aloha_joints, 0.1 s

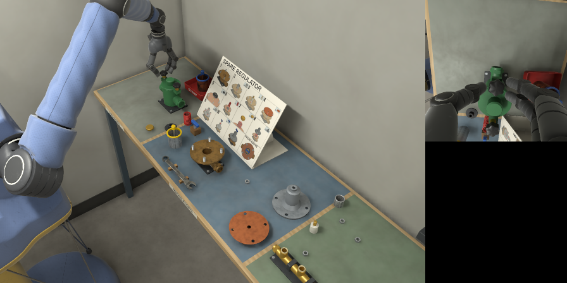R joints 132 -9 -147 80 -30 50 -164, 860 126 159, 0 0 -100, 99 -17 0, 38, tips 0 -31 176, 15 29 178, -15 30 178. Torso joints 566. Base. Camera -140 -1196 1233, 51 52 -68, 70 -72 -2
[2.305, -0.166, -2.561, 1.400, -0.518, 0.869, -2.864, 0.25, 0.000, -0.031, 0.176, 0.015, 0.029, 0.178, -0.015, 0.030, 0.178, 0.566, 0.000, 0.000, 0.000]

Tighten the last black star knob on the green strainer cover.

[2.301, -0.166, -2.562, 1.400, -0.517, 0.866, -2.863, 0.20, 0.000, -0.028, 0.176, 0.015, 0.025, 0.178, -0.015, 0.026, 0.178, 0.566, 0.000, 0.000, 0.000]
